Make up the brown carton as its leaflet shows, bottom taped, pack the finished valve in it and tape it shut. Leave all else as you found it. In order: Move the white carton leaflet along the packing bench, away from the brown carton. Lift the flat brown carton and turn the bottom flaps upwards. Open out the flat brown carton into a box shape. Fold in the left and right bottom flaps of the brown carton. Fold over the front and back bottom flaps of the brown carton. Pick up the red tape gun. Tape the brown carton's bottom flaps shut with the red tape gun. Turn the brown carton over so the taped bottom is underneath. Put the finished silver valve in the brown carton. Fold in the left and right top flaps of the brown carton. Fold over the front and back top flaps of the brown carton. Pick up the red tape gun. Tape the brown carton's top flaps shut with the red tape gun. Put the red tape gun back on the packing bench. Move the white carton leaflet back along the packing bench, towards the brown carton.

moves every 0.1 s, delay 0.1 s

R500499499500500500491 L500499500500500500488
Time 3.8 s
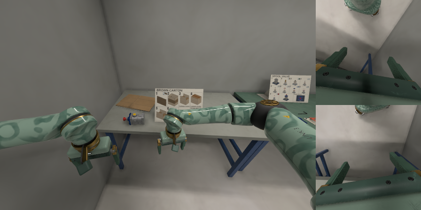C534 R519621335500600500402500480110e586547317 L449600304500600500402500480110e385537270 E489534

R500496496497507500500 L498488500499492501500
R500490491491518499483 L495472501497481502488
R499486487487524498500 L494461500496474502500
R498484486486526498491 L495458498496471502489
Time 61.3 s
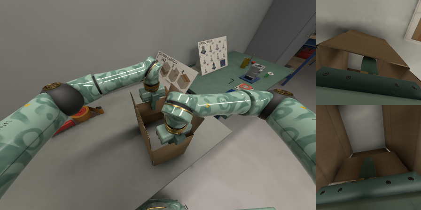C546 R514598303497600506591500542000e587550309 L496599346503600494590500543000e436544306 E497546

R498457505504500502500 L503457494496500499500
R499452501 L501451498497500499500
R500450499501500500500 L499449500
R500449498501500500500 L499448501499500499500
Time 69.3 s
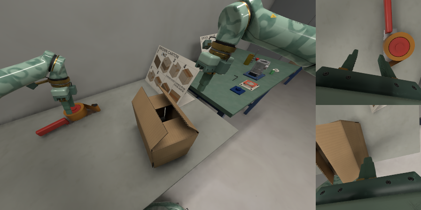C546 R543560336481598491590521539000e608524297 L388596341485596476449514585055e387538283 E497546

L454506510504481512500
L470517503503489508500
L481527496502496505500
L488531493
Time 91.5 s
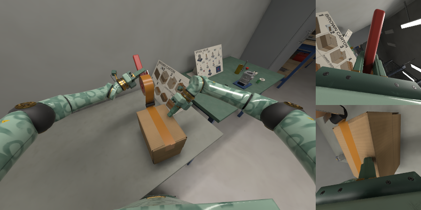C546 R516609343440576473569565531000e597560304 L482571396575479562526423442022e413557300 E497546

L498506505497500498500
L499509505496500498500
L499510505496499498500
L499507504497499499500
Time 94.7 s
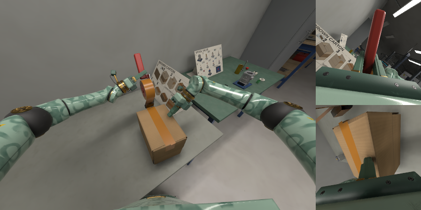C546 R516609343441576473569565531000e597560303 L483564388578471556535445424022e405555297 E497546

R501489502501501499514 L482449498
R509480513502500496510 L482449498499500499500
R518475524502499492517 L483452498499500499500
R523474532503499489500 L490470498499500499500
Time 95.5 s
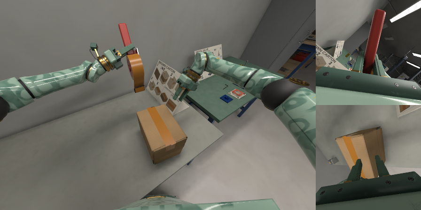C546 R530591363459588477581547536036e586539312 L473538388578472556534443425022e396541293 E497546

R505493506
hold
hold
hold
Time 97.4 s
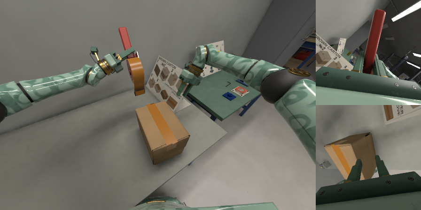C546 R533590363463590478583543537036e587538311 L473540384577472557533442426022e394542291 E497546

R500518499e506519503 L500517499500500500500e495520502
R500516499e507517503 L500514498e495518502
R500509498e508513503 L500507497e494514502
R500501498
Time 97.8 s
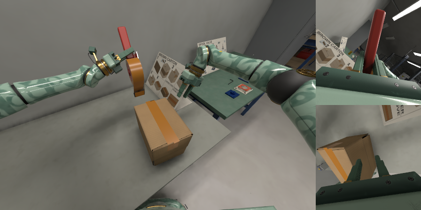C546 R533588359463590478583543537036e590537309 L473538380577472557534442426022e392541289 E497546

L501497498
hold
hold
hold
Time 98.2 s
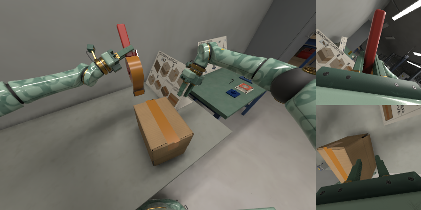C546 R533587359463590478583543537036e590536309 L473537380577472557534442426022e392541289 E497546

L519496519497495506500
L537491538494489513500
R502500499 L544488545491484516500
L540490542489482517500
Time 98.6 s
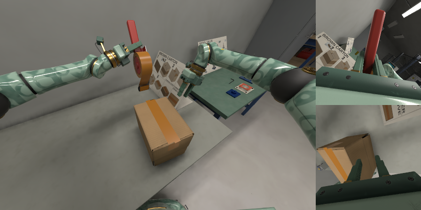C546 R533587359463590478583543537036e590536309 L486534394571488569553445435022e404537297 E497546

L529498534486482517500e549513521
L516508527483483517500e543496515
L505519515482486518500e529480509
L495531501481493520500
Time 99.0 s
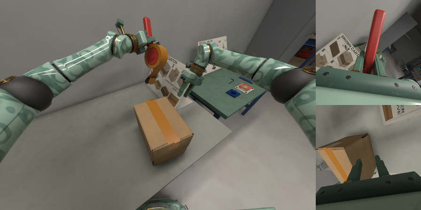C546 R533588359463590478583543537036e590536309 L495539406552522582580452462022e422537304 E497546

L485541488482503520500
L479546478483513519500
L474546470487520516500
L473541465491524513500
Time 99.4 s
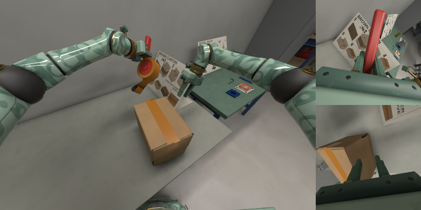C546 R533588359463590478583543537036e590536309 L486558398552555566585469459022e416533302 E497546

L470538462495527510500
L468534460498529508500
L466532458501530507500
L465531457504529507500
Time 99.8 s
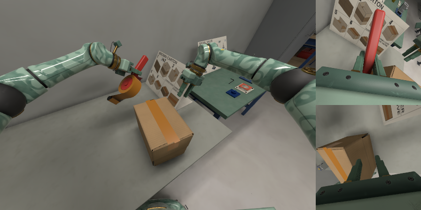C546 R533588359463590478583543537036e590536309 L472574381565565539565479427022e402541296 E497546

L463532458505528509500
L462534458505527511500
L461535461504525514500
L460537463503524517500
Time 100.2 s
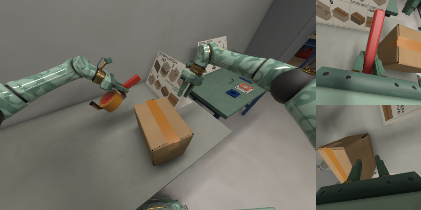C546 R533588359463590478583543537036e590536309 L456590364565573519533495406022e391545287 E497546

L458537465502523520500
L455536467501522521500
L456535470499520521500
L459536474498518520500
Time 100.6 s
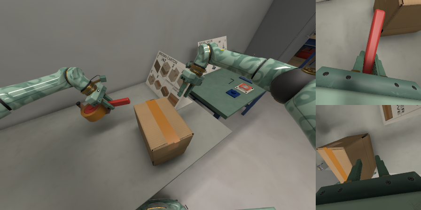C546 R533588359463590478583543537036e590536309 L438606349545589502500502400022e386544282 E497546

L473542484498511513500
L489548494
L498547499
L499538500
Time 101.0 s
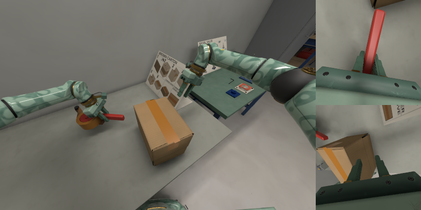C546 R533588359463590478583543537036e590536309 L431626345536593495490499401022e388550283 E497546

L499529499
L500520499
L499513500
L499507500500500502506
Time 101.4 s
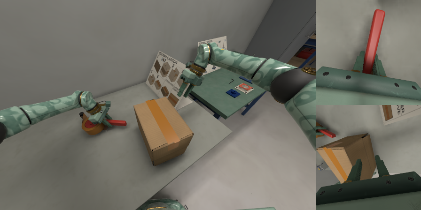C546 R533588359463590478583543537036e590536309 L430636345536593496490499400022e390556284 E497546

L500503499
L501501499501500500524
hold
hold
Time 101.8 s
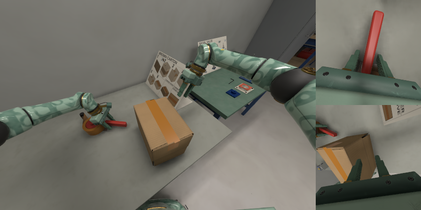C546 R533588359463590478583543537036e590536309 L430637345534594497490500400046e390556284 E497546

hold
L499497500500500500509
L495486500
L491474500
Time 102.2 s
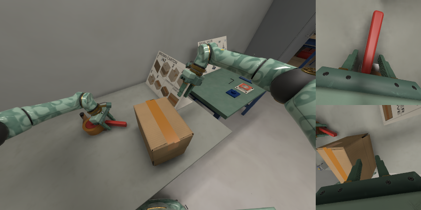C546 R533588359463590478583543537036e590536309 L429635345534594497490500400055e389555283 E497546

L487463500
L485456501
L484452500
L487454498498499499503
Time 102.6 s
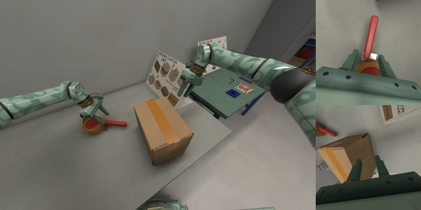C546 R533588359463590478583543537036e590536309 L423617346534594497491501400055e384545280 E497546

L497467494494491496500
L509481490490482493493
R501501497500500503500 L516490486487478491500
R502503492498500507500 L520494484486476490500
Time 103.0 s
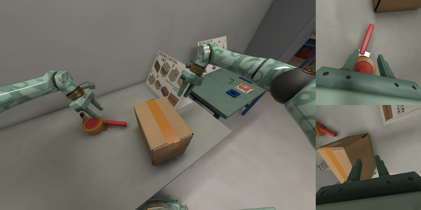C546 R533588359461590478582544537036e591537308 L426607342544590494513487402051e381543277 E497546

R505507482494501515500 L521495484486475490500
R506510473491501523500 L521495485486475490496e492503489
R507511470490501527500 L521495485486476490500
R506511472490502528500 L521495485487476490500
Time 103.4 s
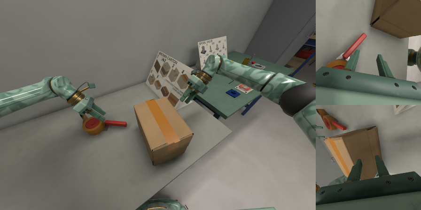C546 R535592349437571469565570529036e603548302 L435605335558581496544464418047e377545272 E497546

R502514475489502528500 L520496485487475490500
R497517478489501527500 L520495486486475490496
R491521483489500526500 L520495486486476490500
R487524487489500526500 L519495486486476490500
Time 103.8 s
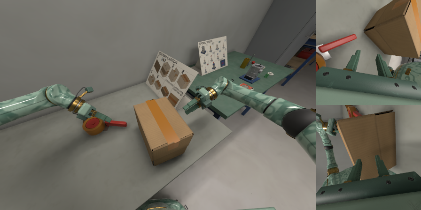C546 R534599340415535461531594514036e606563295 L444603329570571505563442449043e373547264 E497546

R485526489489500525500 L519496487486475490500
R486525490490500523500 L519496487487475490496
R491515494493500514500 L519496487487475490500
L518496487486475490500
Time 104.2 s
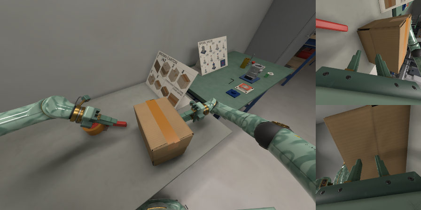C546 R529609336409500459500600500036e593576295 L453601324576563519565425488039e370548256 E497546

L518498488486476491500
L519501489488477490500
L524504489495485484500
L528506488502493478503
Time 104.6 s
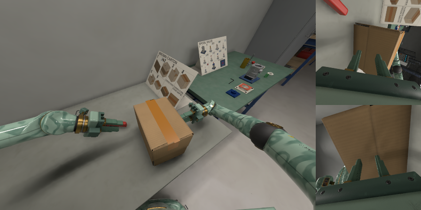C546 R529609336409500458500600500036e592576296 L462601319578552534549415518039e369550253 E497546

L525508491506497479500
L521510495507499482495e510545486
L520510495508500483500e516551482
L523511494509500480500e526563474
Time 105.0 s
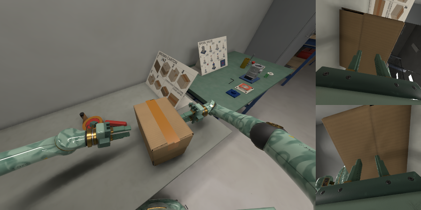C546 R529609336409500458500600500036e592576295 L472606316589525539523403510037e373568247 E497546

L525513493510499477500
L517510495508498483500
hold
hold
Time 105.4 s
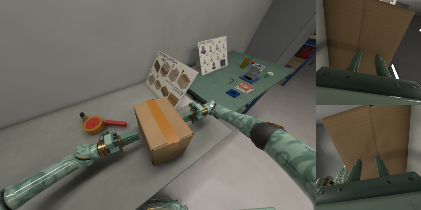C546 R529609336409500458500600500036e592576296 L479610314591500541500400500037e385588238 E497546

hold
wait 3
L501500500
hold
R501499500
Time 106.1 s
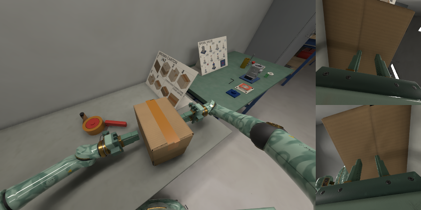C546 R529609336409500458500600500036e593576296 L479610314591501542501400500037e385589238 E497546

hold
hold
R494500497 L506500502
R489500495 L511500505
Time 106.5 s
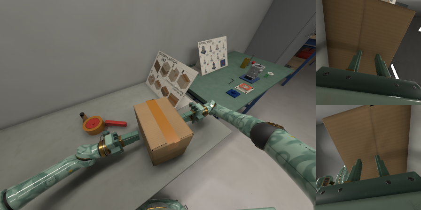C546 R529609336409500458500600500036e593576295 L480610314591501542501400500037e386589239 E497546

R490499495 L511499505
R493499496 L508499503
R494500497500501500500 L505500502
R495500498 L504499502
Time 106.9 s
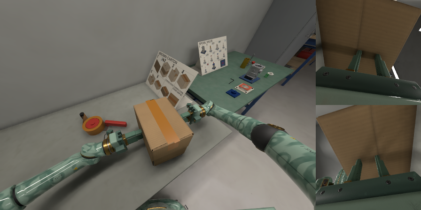C546 R525609334409500458500600500036e594578294 L484610316591500541501400500037e388591241 E497546

R497500498 L503499501
hold
hold
R496498498 L504498501
R495496498 L505495501
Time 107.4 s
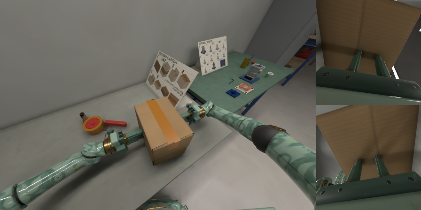C546 R525609334409500459500600500037e594578294 L484610316591501542501400500037e388590241 E497546

R495490498 L505490500
R495484497 L505483500
R495477497 L504476500
R495472497 L504472500
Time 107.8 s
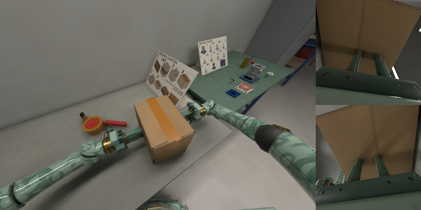C546 R525604334409500459501600500037e598575293 L484605316591501542501400500037e385587243 E497546

R495473498 L504472500
R495476498 L504475500
R495483498 L504482500
R495488497499499500500 L504488500499501498500
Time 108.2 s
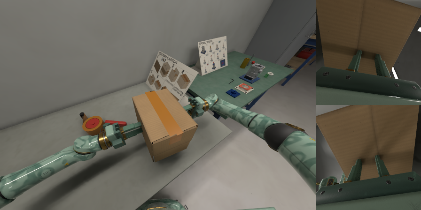C546 R525593334409500459501600500037e602572292 L484594316591501542501400500037e381582245 E497546

R495494497492500497500 L505493501493501496500
R495497498484500493500 L505497501484501492500
R495499498475499489500 L505498500475500488500
R495499497468500486500 L504498500468500485500
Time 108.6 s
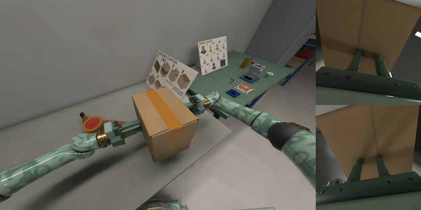C546 R525591334409500459508598483037e603571293 L484593317591500542492402517037e380580247 E497546

R495500497463500484500 L504498500463501483500
R495500497461500483500 L505498501461501482500
R495500498462500483500 L505498501462501482500
R495500498462499483500 L505498500462501482500
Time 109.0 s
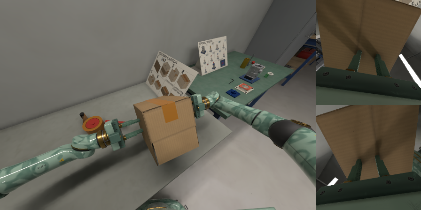C546 R525591334409500459529569434036e603569294 L484593317591501542471430566037e379577249 E497546

R495500497462499483500e499491505 L504497500462500482500
R495500497463500483500 L504497501463500483500
R495500497463500483500 L505497501463501482500
R495500497463499483500 L505497501463500482500
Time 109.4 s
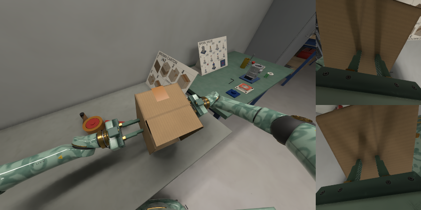C546 R525591334409500459540514409036e604566295 L484593317591501542459486590037e378574252 E497546

R495500497463499483500 L505497501463500482500
R495500497462499483500 L504498501463500482500
R495500497462499483500 L504498501463500482500
R495500497462499483500 L504497502463501482500
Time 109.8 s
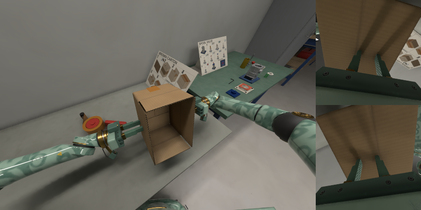C546 R525591334409499459536452420036e603563297 L484593316591501542463547580037e377572254 E497546

R495500497462499482500 L505497502462501482500
R495500497462499482500 L505497501461500482500
R495500497463499483500 L505497501463500482500
R495500497465499484500 L505497501466500483500
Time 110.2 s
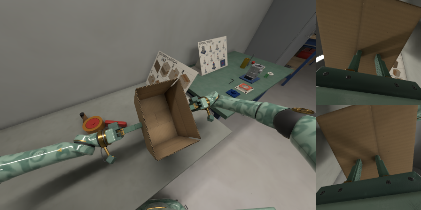C546 R525591334409500459518410461037e603560298 L484593317591501542481591538037e377568257 E497546

R495500497471499487500 L504497501472500486500
R495502497479499490500 L504498501479500489500
R495508496489499494500 L504505502489500493500
R495517496 L504514502
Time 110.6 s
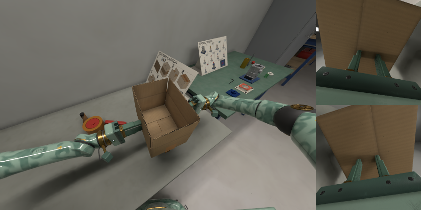C546 R525592335409499459502400499037e602559299 L484594317591501542498600501037e377566259 E497546

R495527496 L505524502
R495534497 L505530502
R495535496 L504531502
R495533496 L504529502
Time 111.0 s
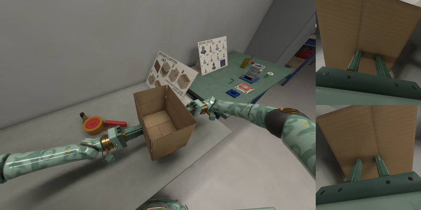C546 R525604335409499459501400500037e595567300 L484606316591501541499600500037e380572261 E497546

R495527496 L505523502
R495521496 L505517502
R494515496 L504512502
R494511497 L504508501
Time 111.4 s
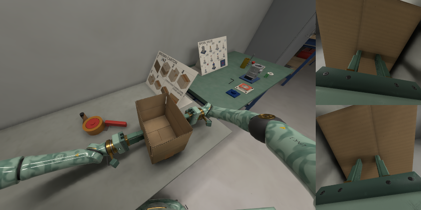C546 R525614334409499459501400500037e588573300 L484616317591501541499600500037e383576262 E497546

R494508497 L505505501
R496506497 L504502502
R500503499 L500499500
R506500502 L494496497
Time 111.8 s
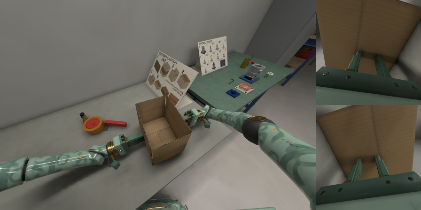C546 R525617334409499459501400500037e585574300 L484619316591501541499600500037e384577262 E497546

R514494506 L485492493
R520486509 L480486491
R520472508 L481472491
R516460506 L485460492
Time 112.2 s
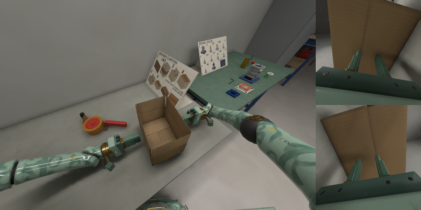C546 R532613337409500459500400500036e589570301 L478614313591500542500600500037e378570257 E497546

R510455504e533467500 L491455494
R505458502503500502500 L495458497504501501500
R502474500520500509500 L498474499520501509500
R501490500538500517500 L500491500538500517500e498500495
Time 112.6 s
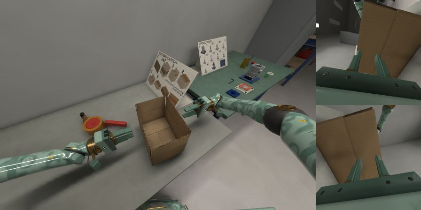C546 R535595339409500459503400494036e600559300 L474596312591500541497600506037e372561252 E497546

R501498500546500521500 L501499499546500520500e501506495
R500500500547500521500 L500500499548500521500
R500500499547500521500 L500500499548499521500
R500500499548500521500 L500500499548499521500
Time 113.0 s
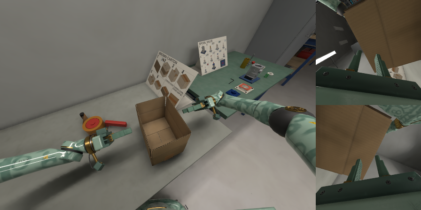C546 R535594339409500459530433433036e601563299 L474595312591500541469567568037e372564249 E497546

R500500500547500521500 L500499500547500521500
R500500500547500521500 L500499500547500521500
R500499499548500521500 L500500499547499521500
R500499499548500521500 L500500499547499521500
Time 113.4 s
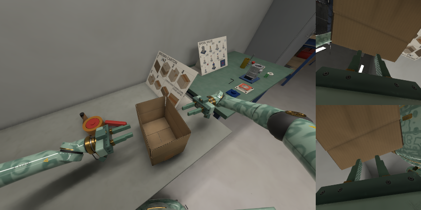C546 R535594339409500459541506409036e601566297 L474595312591500541459494591037e373568245 E497546

R500500500547500521500 L500499499547500521500
R500500500547500521500 L500500500547500521500
R500500500547500521500 L500500500547499521500
R500499499544500520500 L500500499544499519500
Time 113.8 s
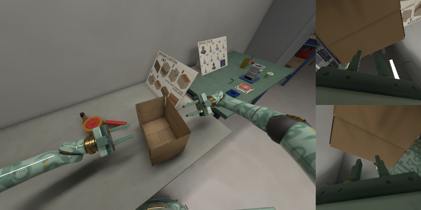C546 R535595339409500459527575440036e601568296 L474595312591500541473424560037e374572241 E497546

R500499499528500513500 L501499499527500512500
L500499500509500504500
R500500500501500500500 L500500500
hold
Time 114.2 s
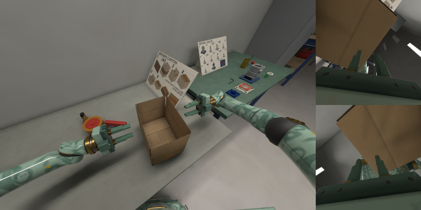C546 R535594339409500459514594469036e601569295 L474595312591500541486406530037e375574240 E497546

R501499499501500498500 L499499499499501501500
R504496495505500489500 L495496500499504510500
R508493490509500480500e533473490 L490494500499508520500
R512491488510500476500 L486493500498509524500e484445522
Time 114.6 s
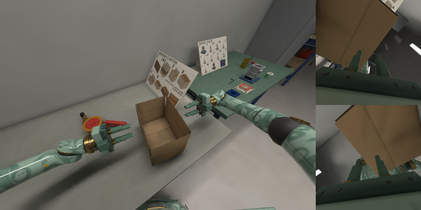C546 R536593338410513459525593474036e608563293 L473594312592510537497405532037e371563245 E497546

R513491488510500475500 L484493500498508525500e490453515
R512491489511500474500 L483493501498508525500e494462511
R513489489512500473500 L481492502498509526500
R515489488512500473500 L481492502498509527500
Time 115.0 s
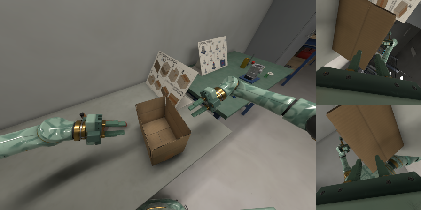C546 R542590333422552465559580488036e619550288 L466591312586544525535412532037e368546251 E497546

R516489489512500473500 L481492502498509527500
R515488489511500474500 L480491502498509527500
R515487489511500474500 L479490502498509527500
R516487490511500473500 L479490501498510527500
